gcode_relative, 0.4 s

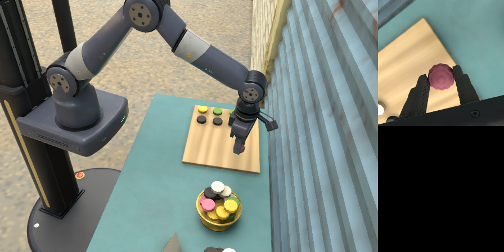R 619 62 104, 0 1 -100, -8 -100 -1, 36. Base. Camera 699 -669 792, -25 71 -65, 93 37 5

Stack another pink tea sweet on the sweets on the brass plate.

G91 G1 X-0.4 Y-94.0 Z14.2 A-0.2 B0.2 C-0.5 S33.5
